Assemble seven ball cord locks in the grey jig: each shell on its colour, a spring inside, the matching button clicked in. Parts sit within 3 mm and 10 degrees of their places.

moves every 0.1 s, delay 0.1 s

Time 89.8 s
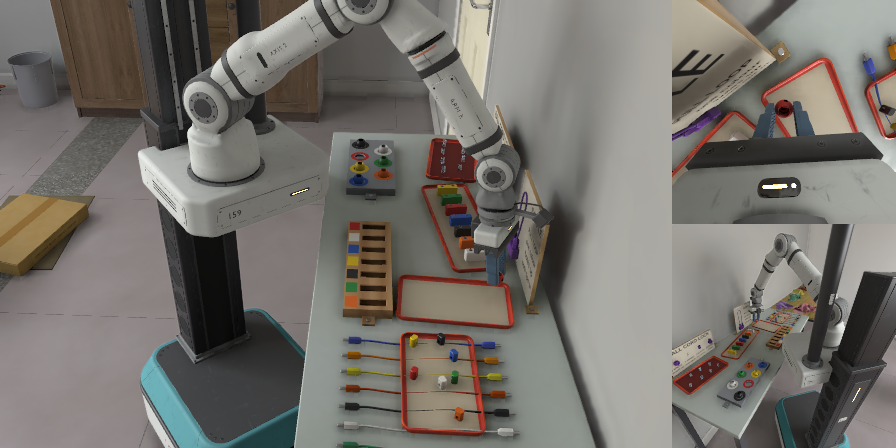C534 R575696508512599492449500414026e510569536

R479483548500492500500
R476494553501492501500
R476498554501492501500
R475500554500491500500
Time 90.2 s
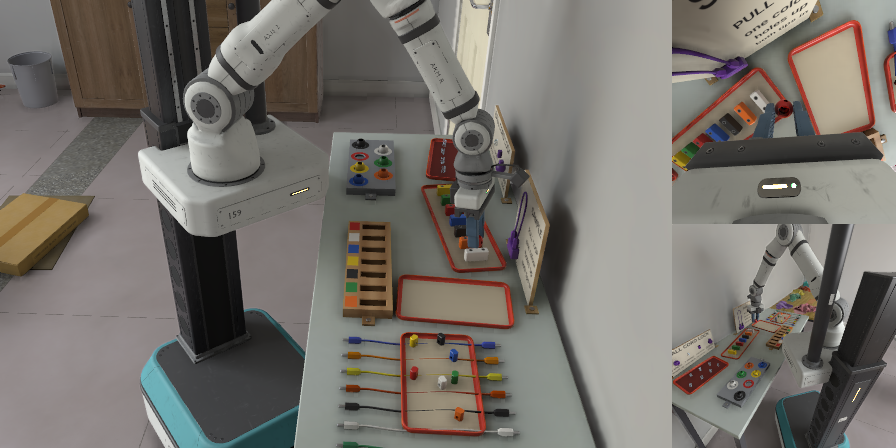C534 R565691529513599494459500409026e504560547

R476500554500491500500
R476500555501492500500
R476500555501492500500
R476500554500492500500
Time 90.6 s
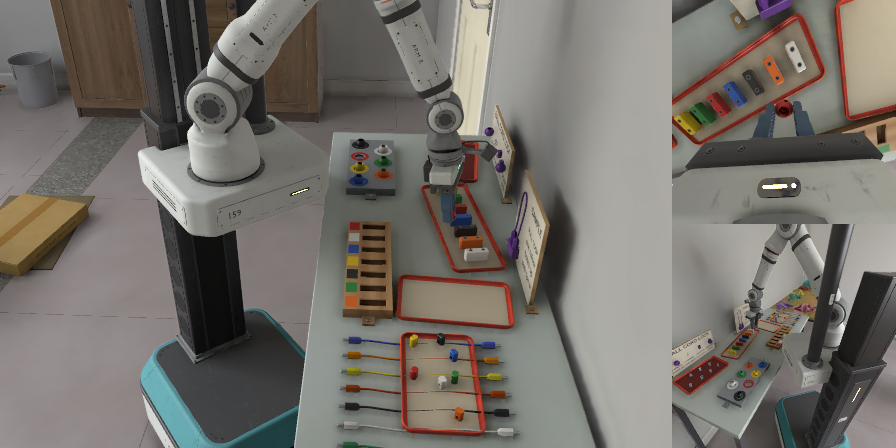C534 R554691551514599496470500404026e500554559

R475499554500492500500
R475500554501492501500
R476500555501491501500
R476500555500491500500
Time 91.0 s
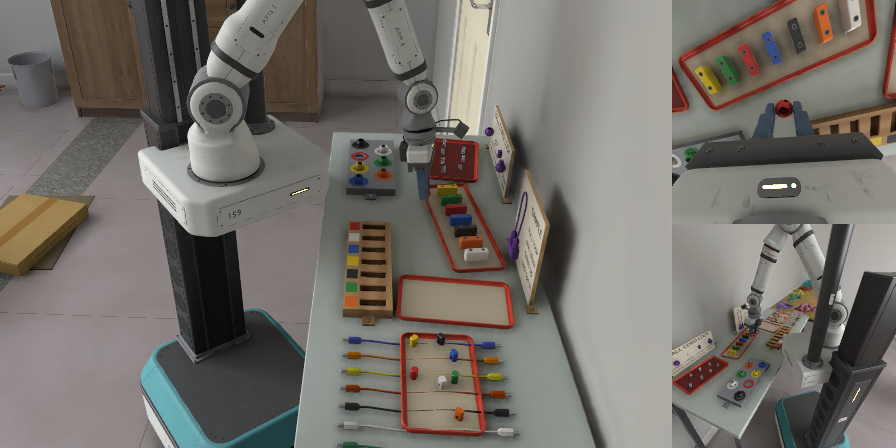C534 R544691574514599497482500402026e495551571

R476500555500492500500
R475500554501492500500
R476500554501492500500
R475500555501492500500
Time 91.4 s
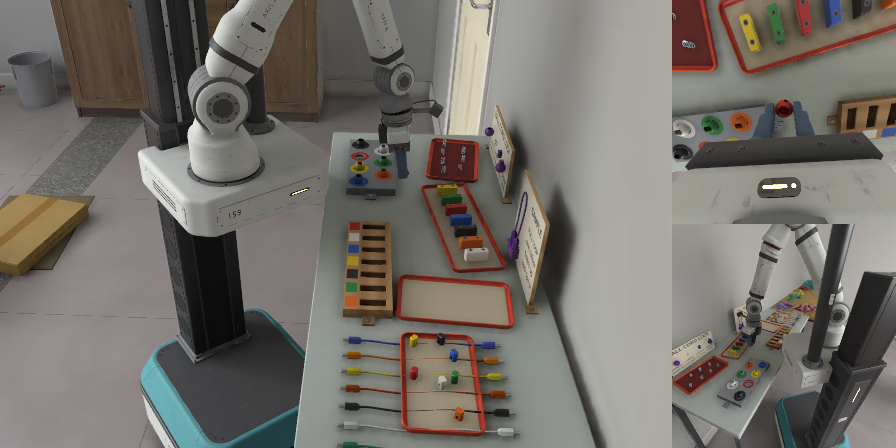C534 R533691596514599499494500400026e490549583

R476500556500492501500
R476501555500491501500
R476501554501492500500
R475502555501492500500
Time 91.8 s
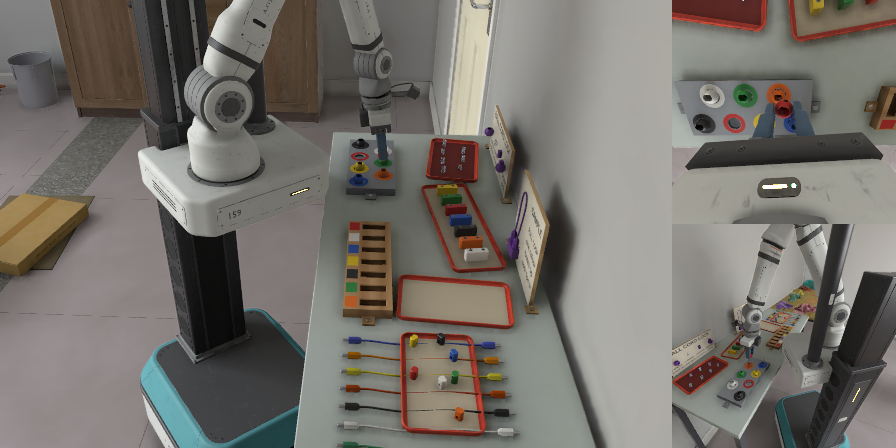C534 R524691615514599500505499400026e485549593

R476505554501492500500
R478514549500492500500
R482522541500492500500
R490526525501494501500
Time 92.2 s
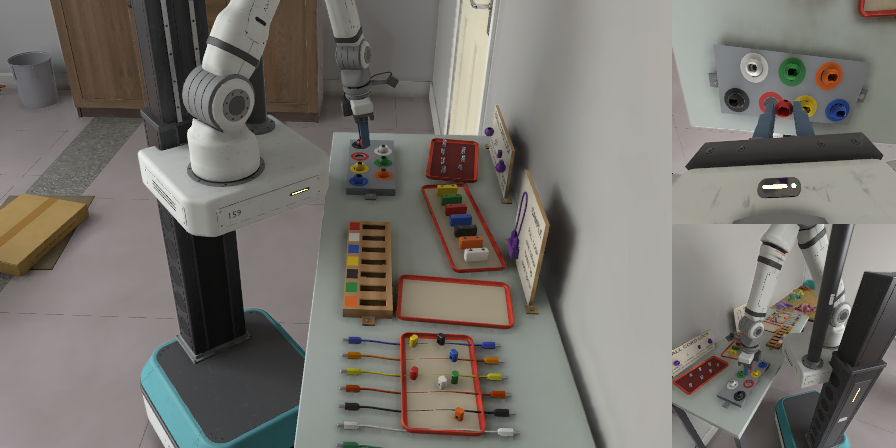C534 R514696638514599501517499402026e480554610

R497524509501496501500
R500515500
hold
hold
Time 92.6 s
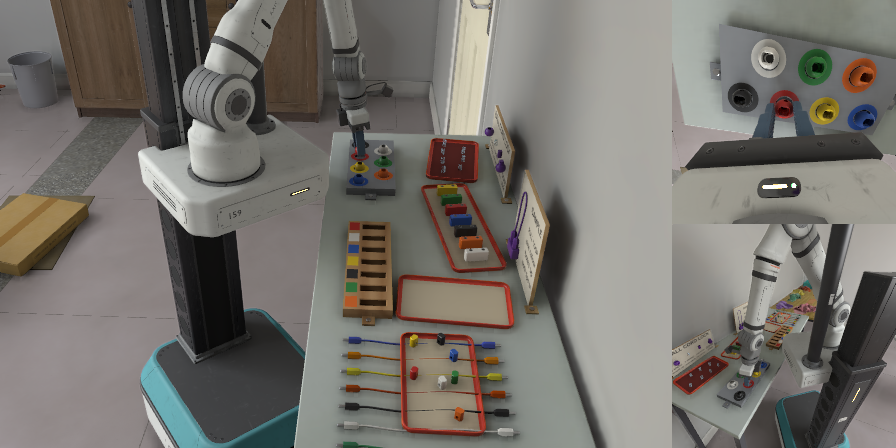C534 R513703640513599503521500402026e483559614

hold
hold
hold
R500503499500499500500
R500507499
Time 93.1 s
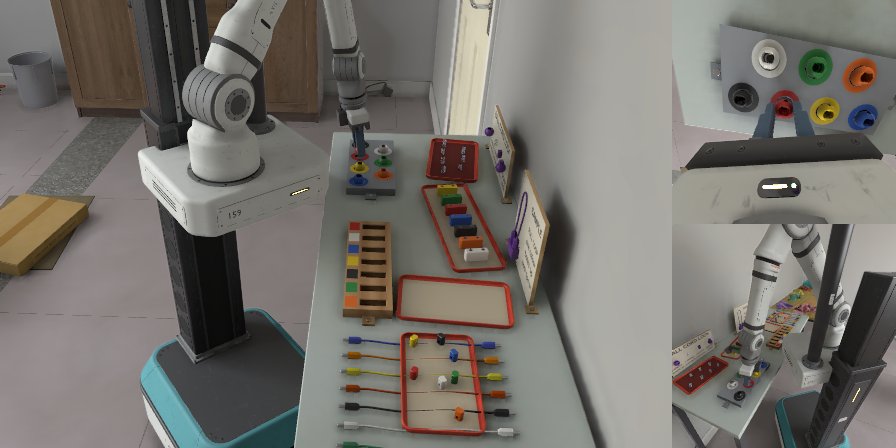C534 R513703640513599503521500402026e484559615

R500508499500499500500
R500507500500499500511
hold
R500502500
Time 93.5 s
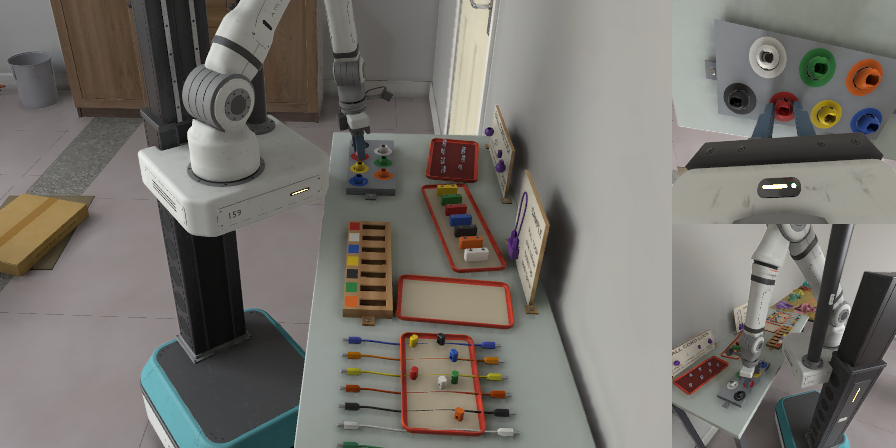C534 R513706640513599503522500403036e485561616

hold
hold
hold
R500491500500501500484
R503481501
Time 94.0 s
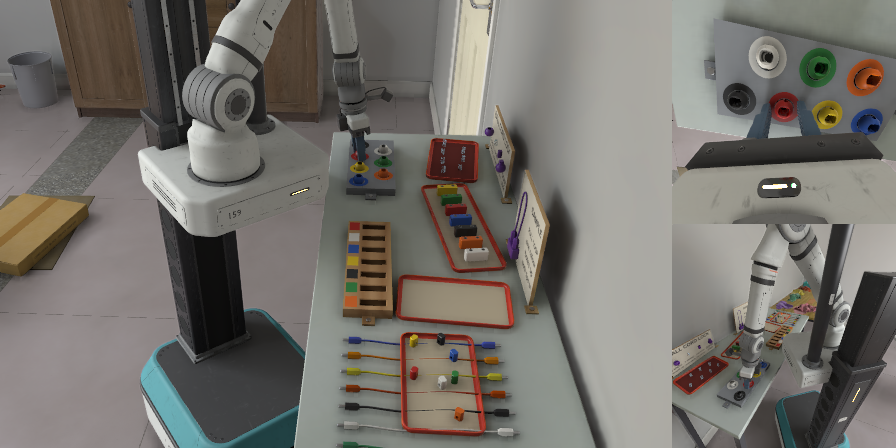C534 R513706640513599503522500403037e485560616

R513474504500501501500
R526474509500501502500
R539483515499502503500
R547493517499502503500
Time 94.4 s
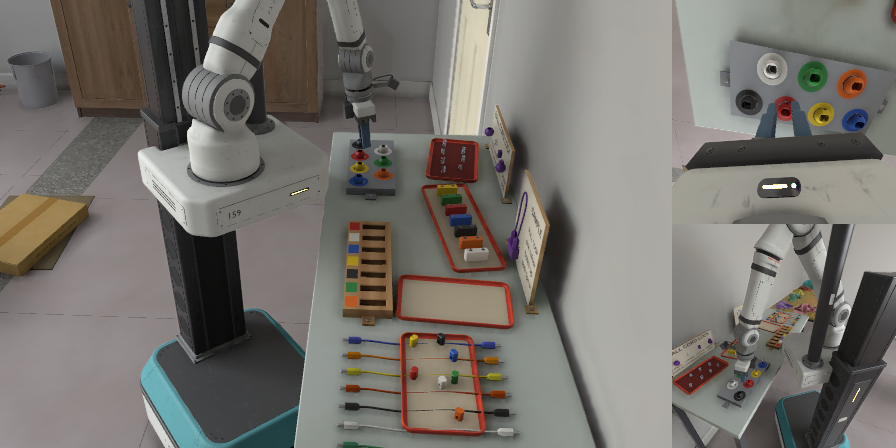C534 R520696643512599503521500402021e484557611

R551500518499502503500
R551501518499503503500
R551500518500503503500
R550500519500502503500
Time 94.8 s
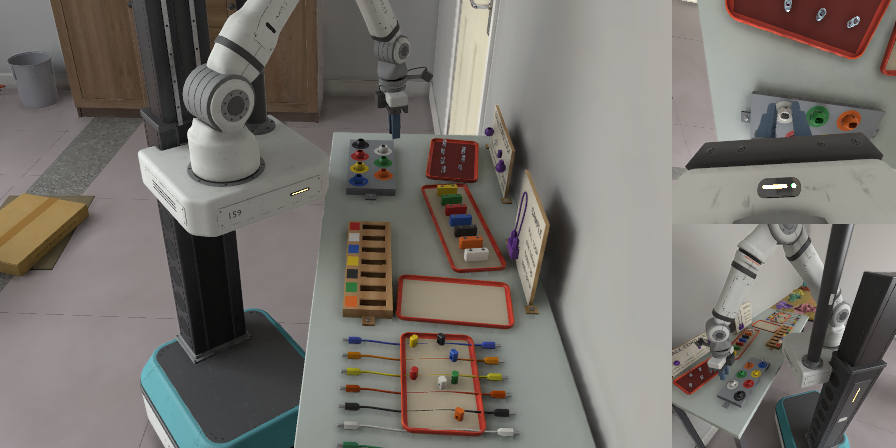C534 R540695651507600501517500401021e495566613

R551501518500502502500
R550502518499502502500
R548506517500502502500
R542510515500502502500
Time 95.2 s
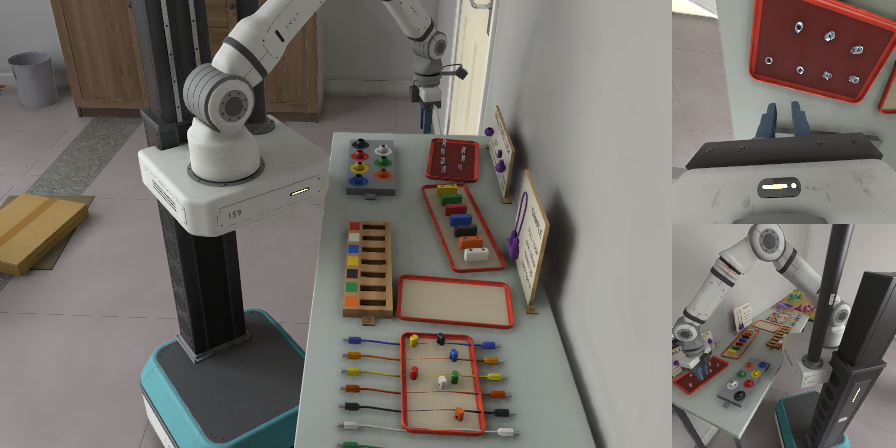C534 R559695658503600500514500401021e503575615

R526515509500502502500
R510517504
R501512501
hold
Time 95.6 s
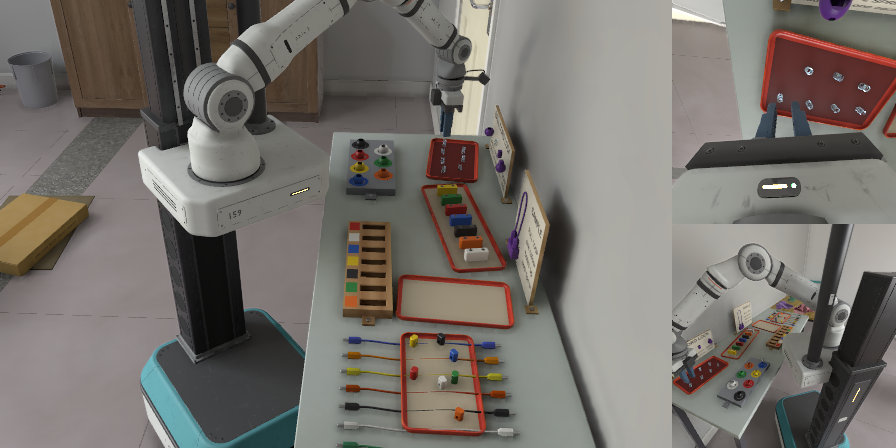C534 R571701662500600500512500401021e511588618

hold
hold
R501505503
R503510505
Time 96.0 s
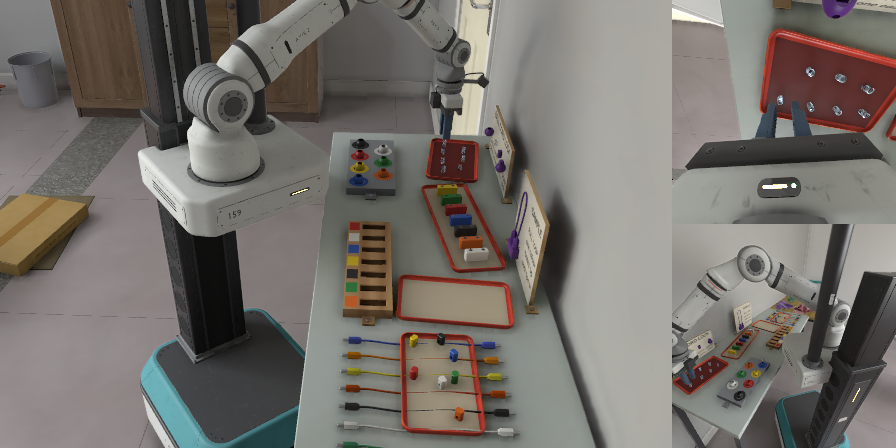C534 R571702662500600500512500401021e511588618

R503512505
R502510503
R500506501
hold
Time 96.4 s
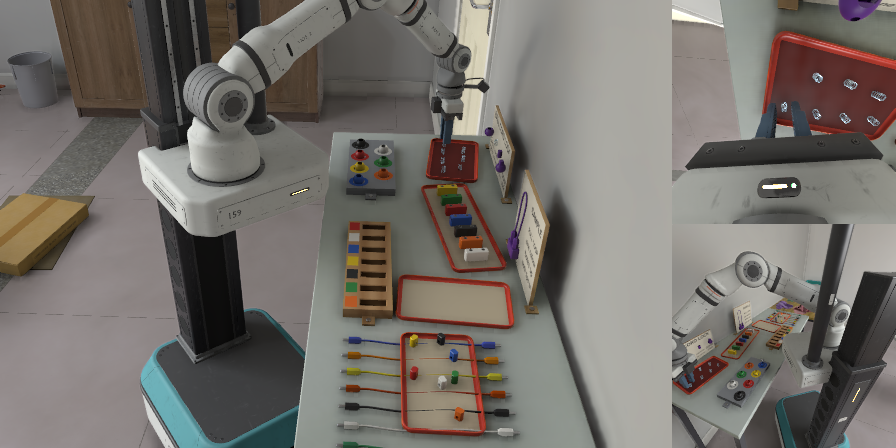C534 R572706664500600500512500401021e513592620

hold
R500500500500500500487
hold
hold
hold
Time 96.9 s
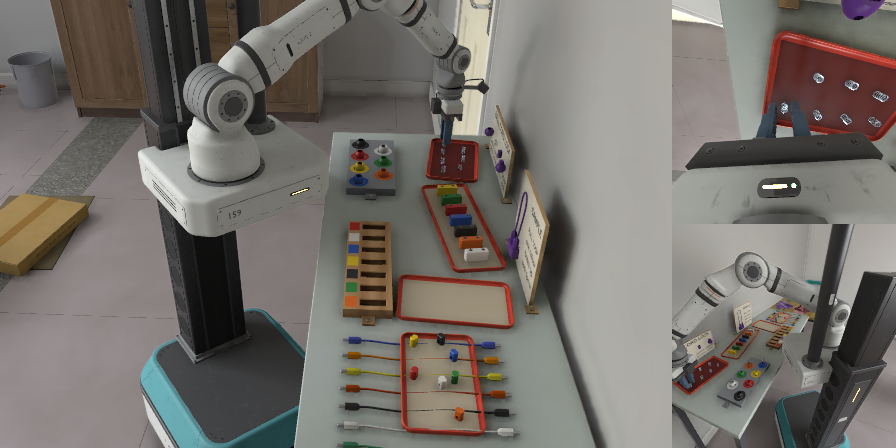C534 R572707664500600500512500401010e513593620

hold
hold
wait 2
R500489500
R498478500
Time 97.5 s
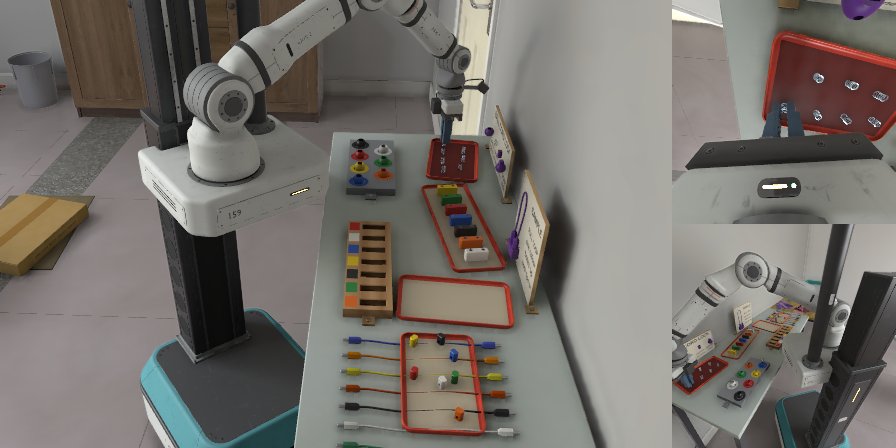C534 R571706664500600500512500401008e513593620

R485469498
R469470496
R455478495
R446490494
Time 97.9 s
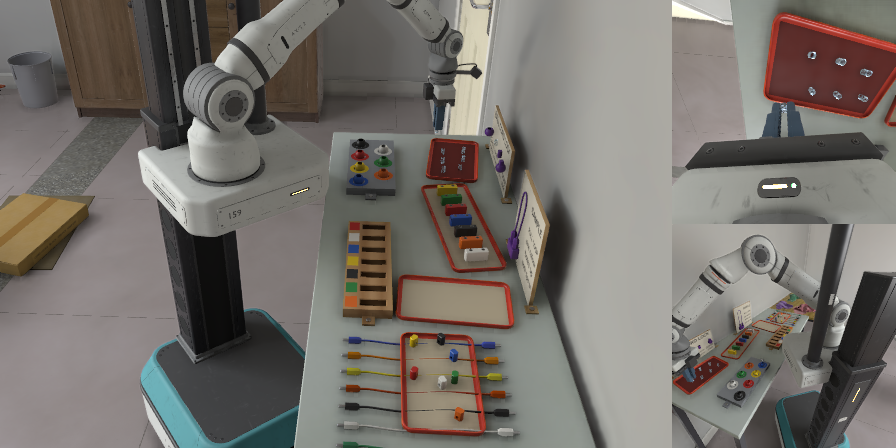C534 R560694662501600500512500401008e504578617

R443498494
R442499494
R442499493
R442500493
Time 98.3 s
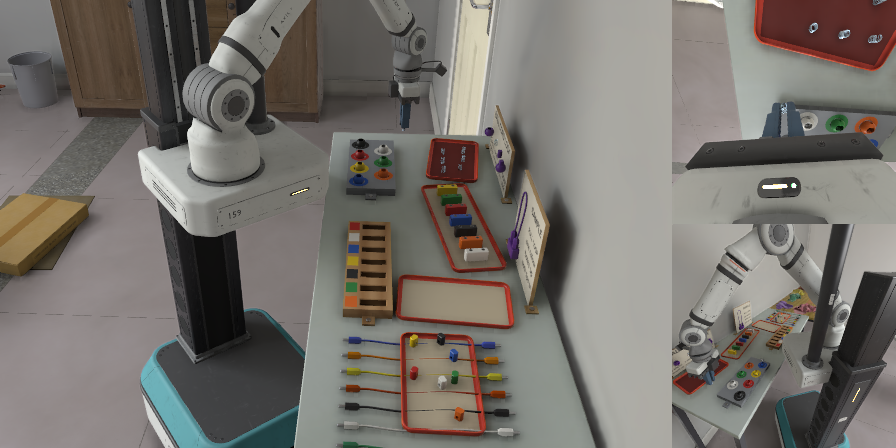C534 R536694659501600500512500401008e493566617

R444500494
R448502494
R463507496
R480512497
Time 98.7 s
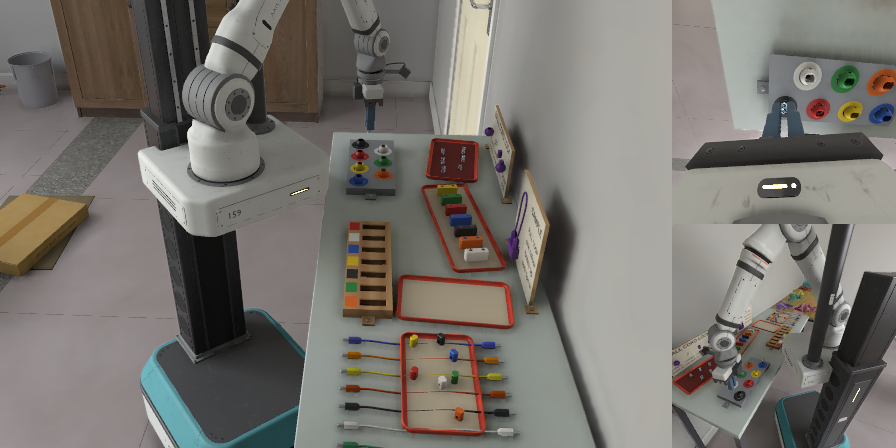C534 R516695657501600500512500401008e483560617

R493510499
hold
hold
hold
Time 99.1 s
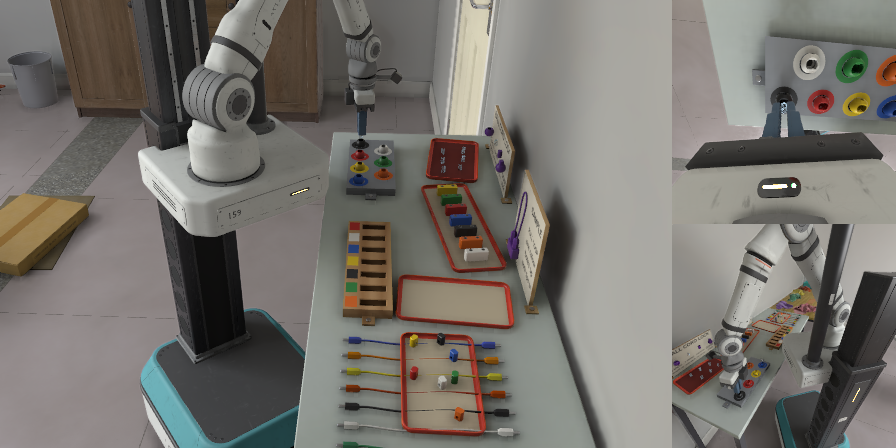C534 R514697656500600500512500401008e483561618

hold
hold
R500505500
R500510500
R500512500
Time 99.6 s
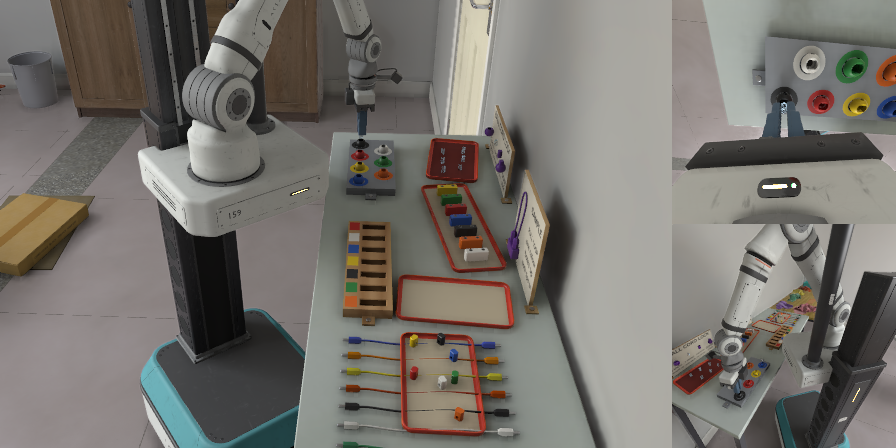C534 R514699656500600500512500401008e484562619

R500510500500500500512
R500506500
hold
hold
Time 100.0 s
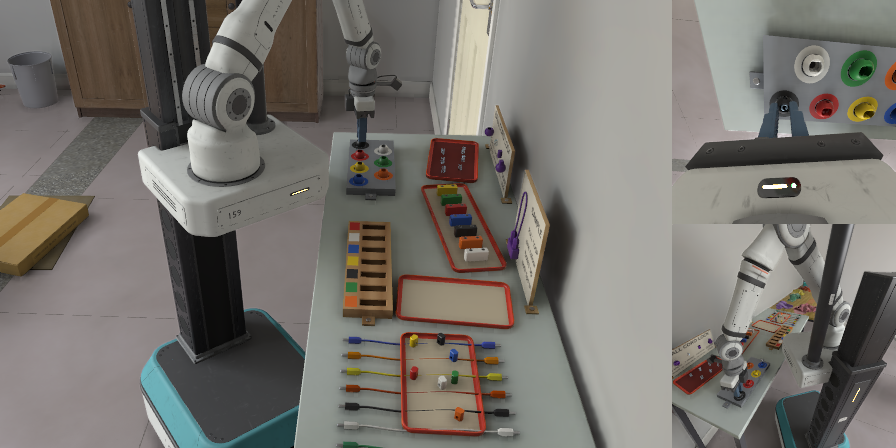C534 R514702657500600500512500401020e485564621

hold
hold
R501490500
R505480500
R522477498
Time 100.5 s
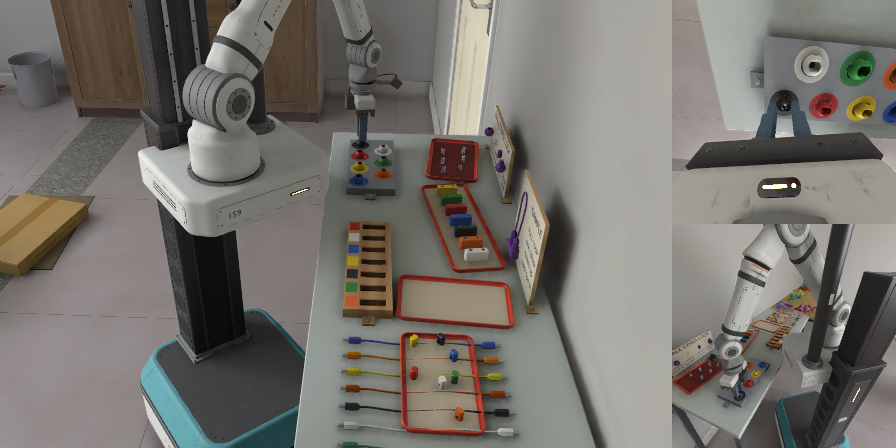C534 R515698657500600500512500401020e484562619

R540482497
R553490497
R556497496
R557500496
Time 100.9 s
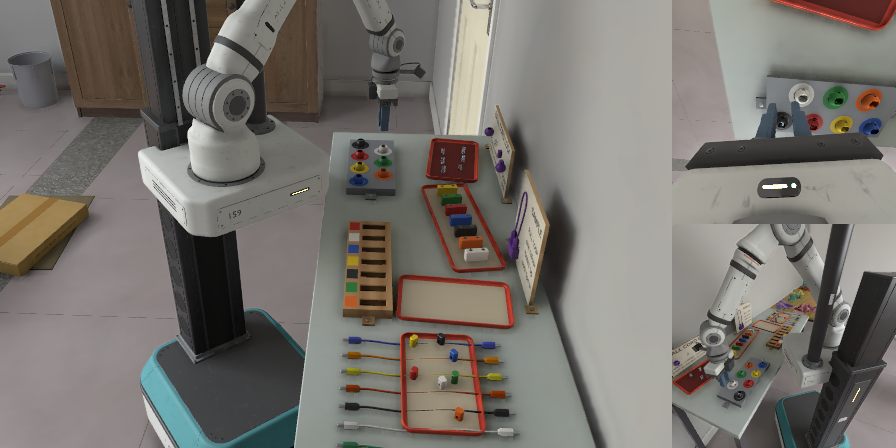C534 R534693655500600500512500401020e492564615

R558501496
R558500496
R558500496
R558501496
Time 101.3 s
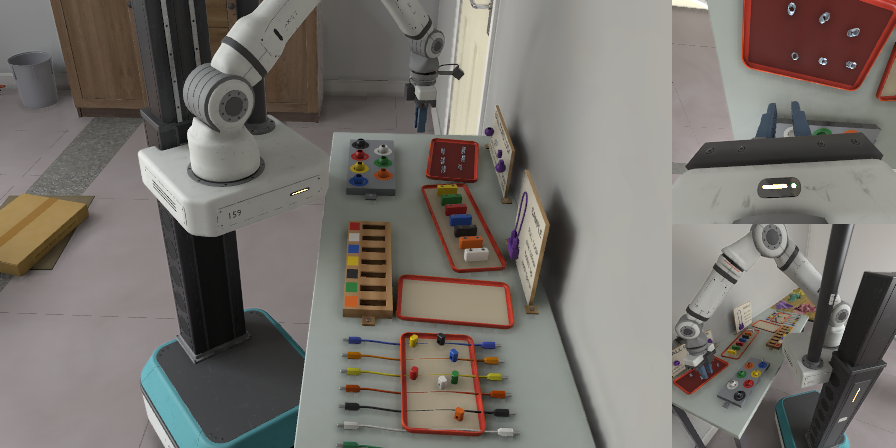C534 R558693654500600500512500401020e504574613

R557504496
R553510496
R546516497
R528521499
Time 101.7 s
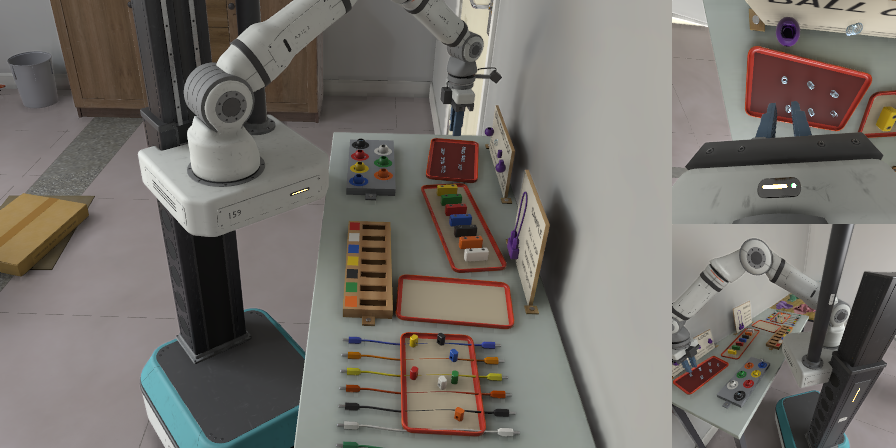C534 R580697653499600500512500401020e515588612

R510521500
R500514500
hold
hold
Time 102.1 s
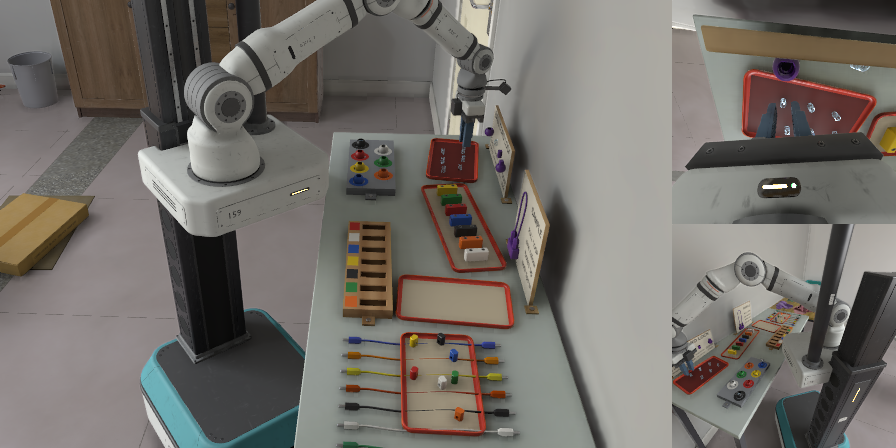C534 R583703653500600500512500401020e518593613

hold
R499504501
R500508501
R500510501
R501508501
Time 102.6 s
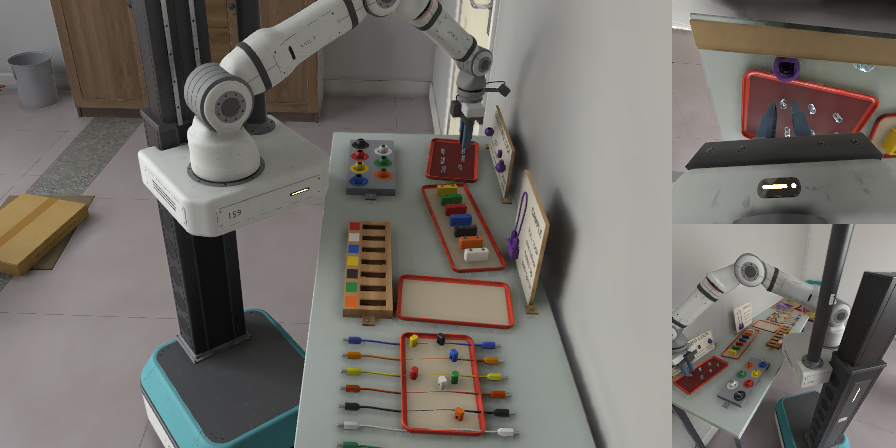C534 R583704653500600500512500401020e518594613

R500505500
R500502500
hold
R500500500500500500487
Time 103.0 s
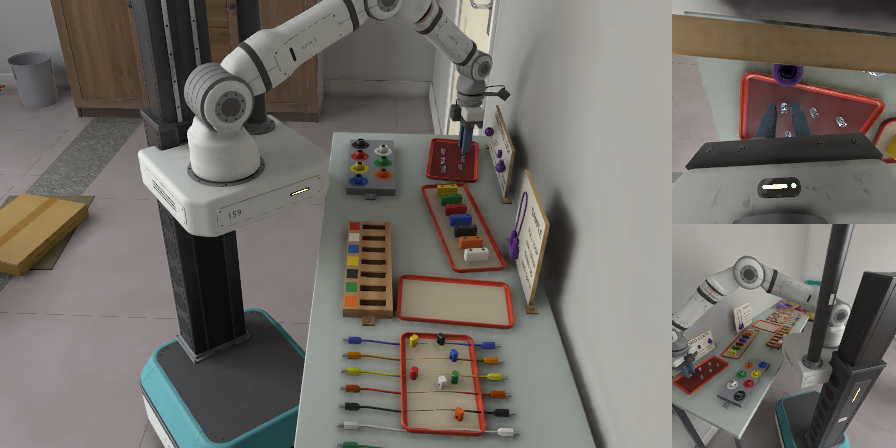C534 R583707653500600500512500401020e519596614

R500500500
hold
hold
hold
hold
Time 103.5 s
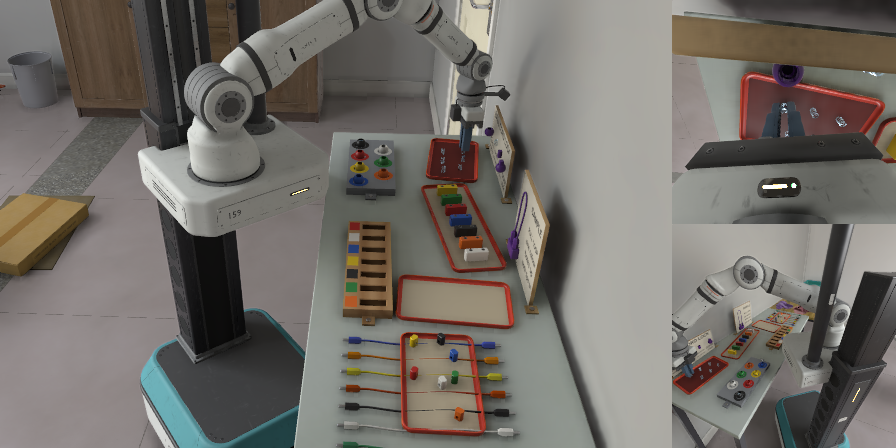C534 R583707653500600500512500401008e519596614

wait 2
R500490500
R498480500
R487470499
R473468498
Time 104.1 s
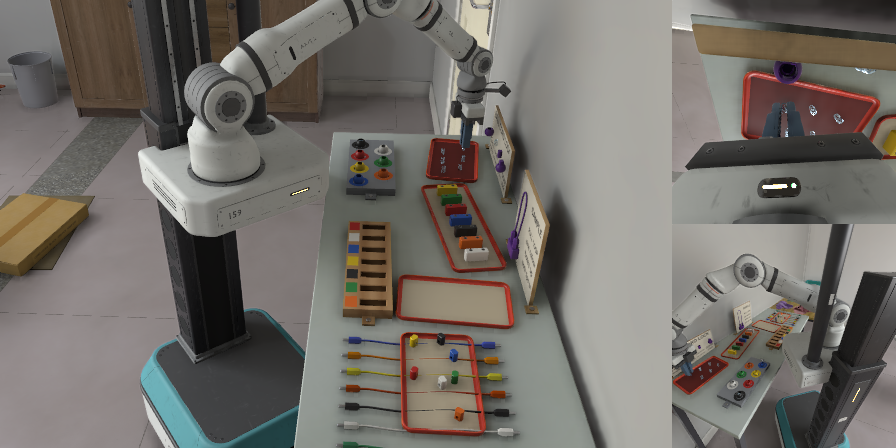C534 R582701653500600500512500401008e516590613

R458476496
R449488495
R445497495
R444499495
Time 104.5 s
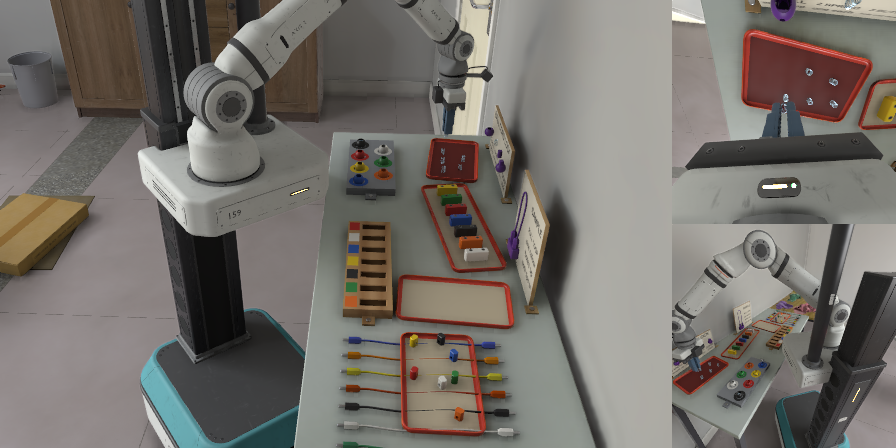C534 R567694651500600500512500401008e508577611

R444500495
R445500495
R446500496
R450502496
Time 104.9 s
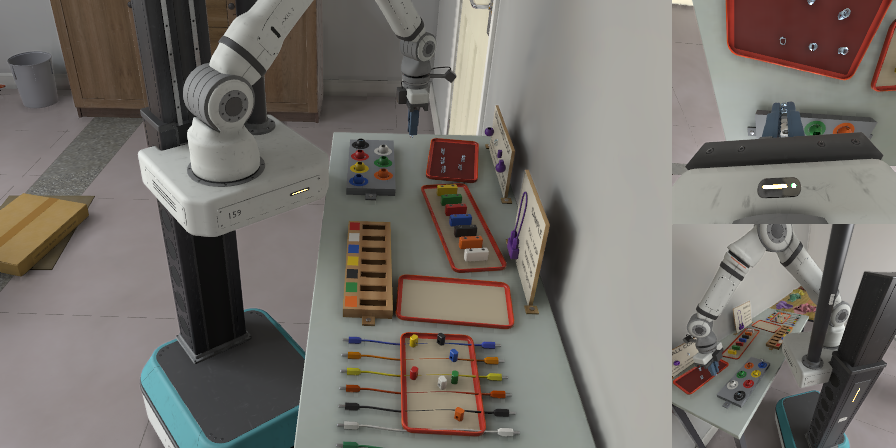C534 R544694649501600500512500401008e497566611

R465507497
R482512498
R494510499
hold
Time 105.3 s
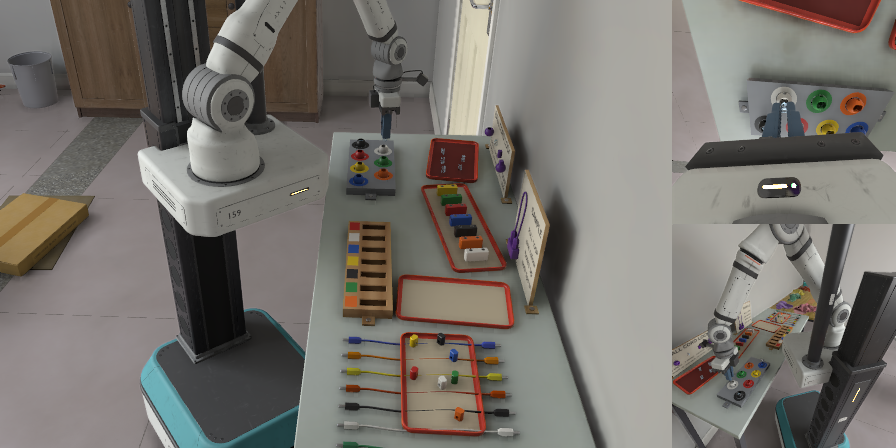C534 R529697648500600500512500401008e491562613

hold
hold
R500505500
R499510500
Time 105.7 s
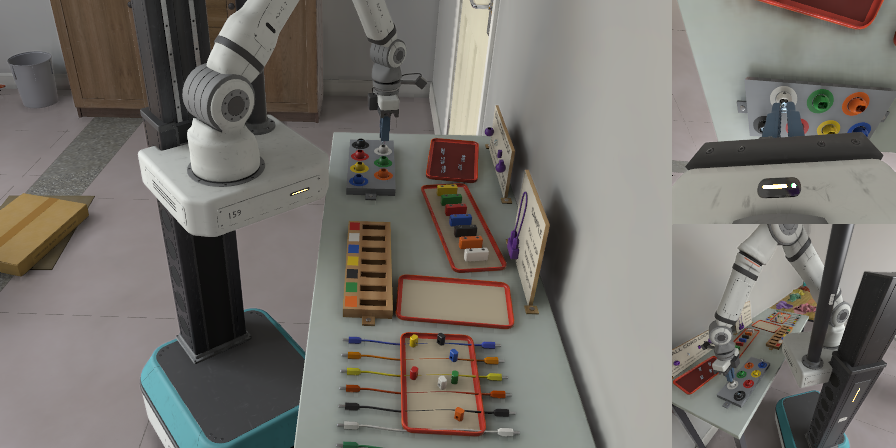C534 R529697648500600500512500401008e491563613

R499512500
R500510500500500500512
R500507500
hold
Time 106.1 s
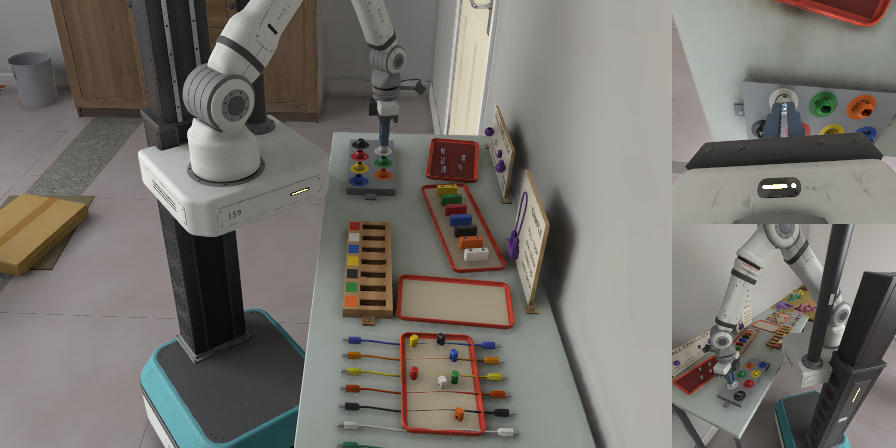C534 R528702648500600500512500401014e493565615

hold
hold
hold
R501490500
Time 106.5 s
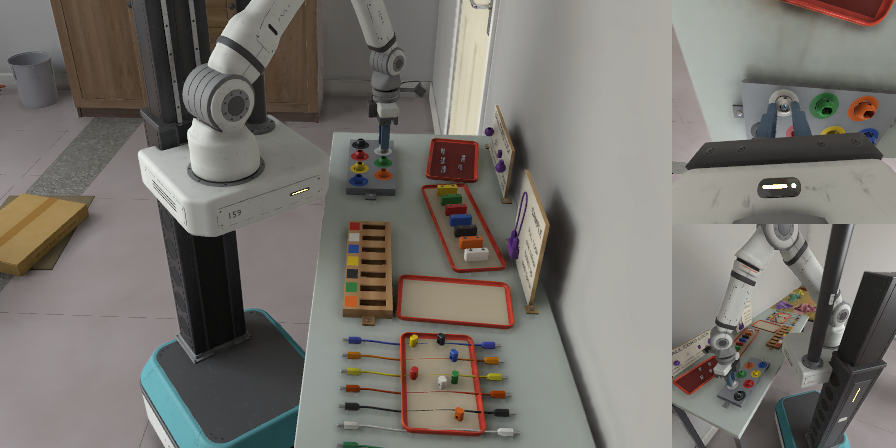C534 R528702648500600500512500401020e493565615

R505481500
R519478501
R536482502
R548489503
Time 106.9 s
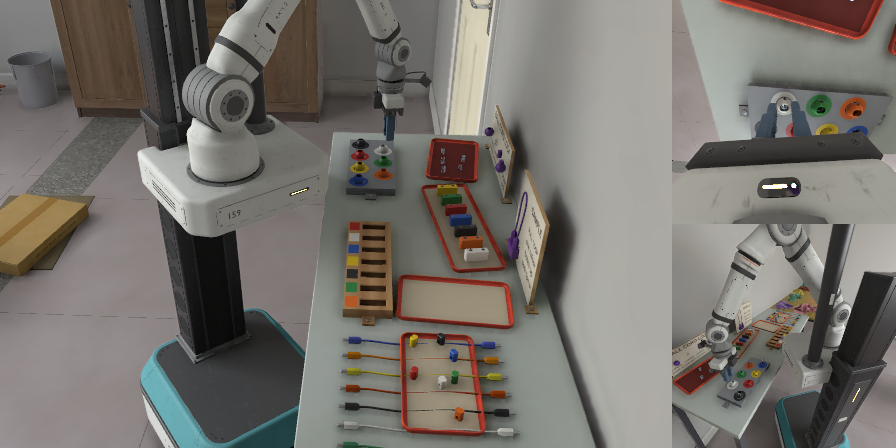C534 R536694648500600500512500401020e493563612

R553496503
R554502503
R554505504
R548512503
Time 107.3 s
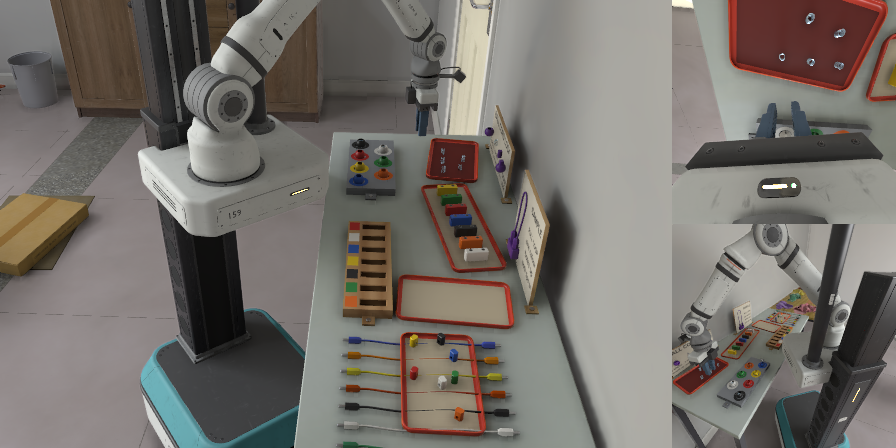C534 R555694650500600500512500401020e501569611

R539519502
R523523502
R509521501
R500512500
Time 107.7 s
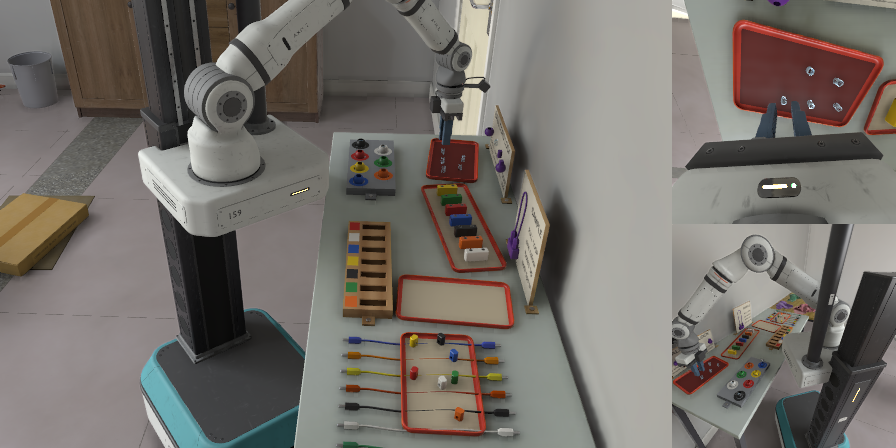C534 R569702651500600500512500401020e512583613

R499504500
hold
hold
R500504500
R500507500
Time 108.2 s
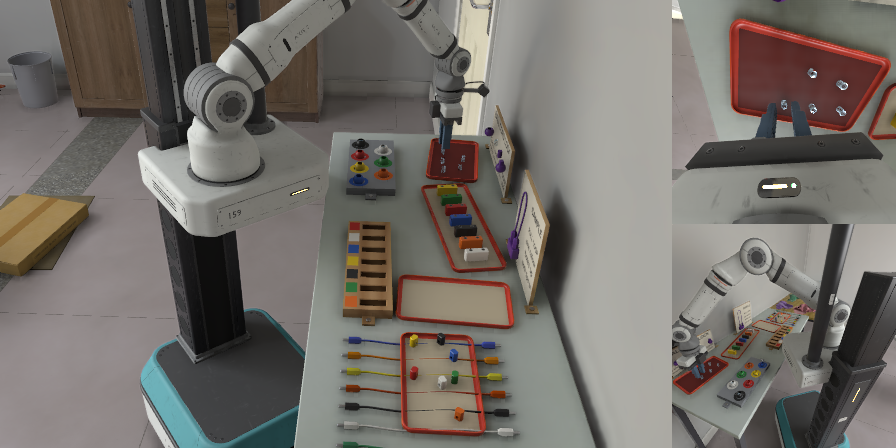C534 R569703651500600500512500401020e512584613

R500509500
R500507500
R499504500
hold
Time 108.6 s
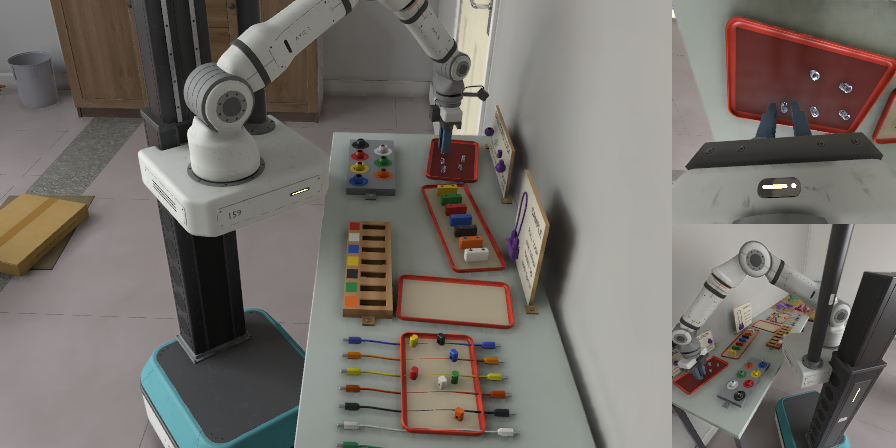C534 R569707651500600500512500401020e513586614

hold
R500500500500500500487
hold
hold
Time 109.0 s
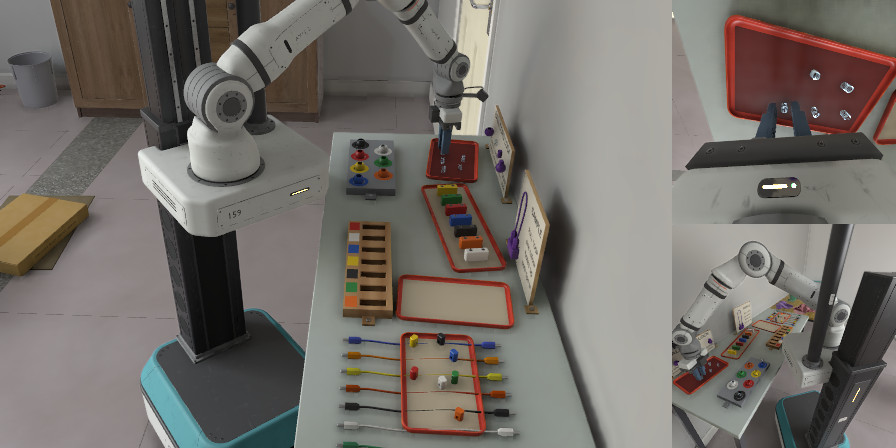C534 R569707651500600500512500401013e513586614

hold
hold
hold
R500489499
R498479499
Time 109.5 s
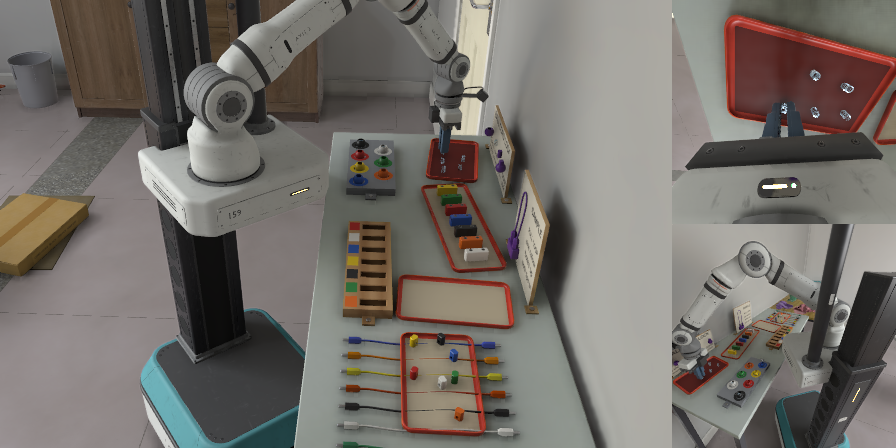C534 R569707651500600500512500401008e513586614

R486470498
R471469496
R457477493
R448489490
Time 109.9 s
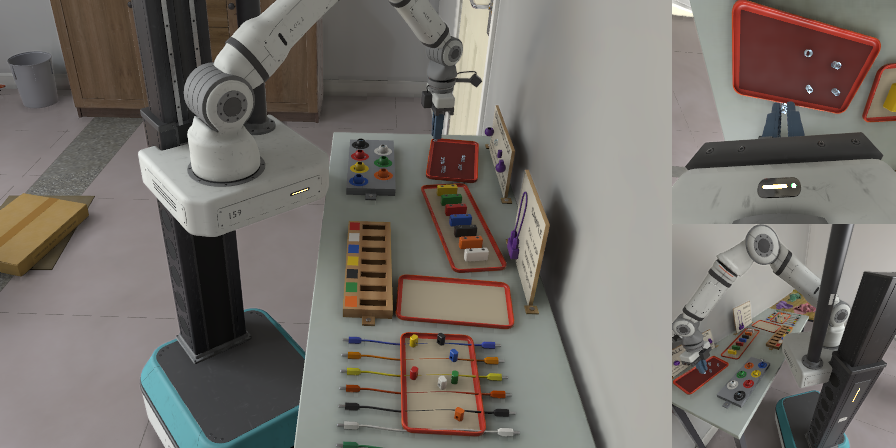C534 R558694649500600500512500401008e504572611

R444497490
R443499491
R443499491
R443500490
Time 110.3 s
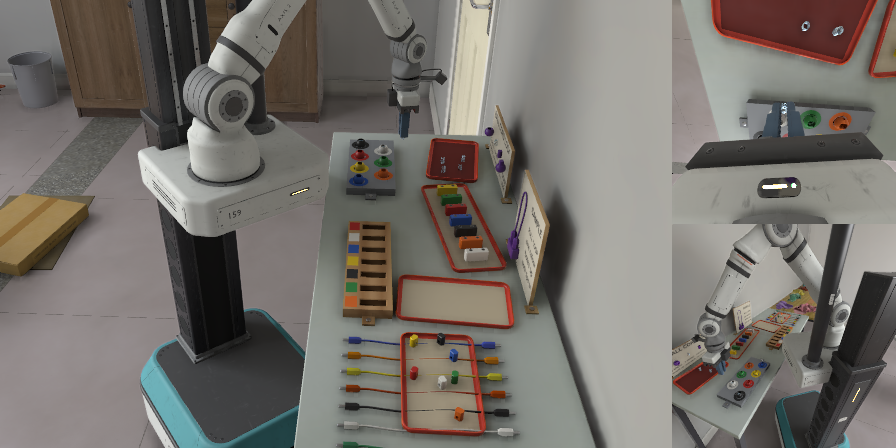C534 R535694645500600500512500401008e493561609

R445501490
R449502491
R464507494
R481512497
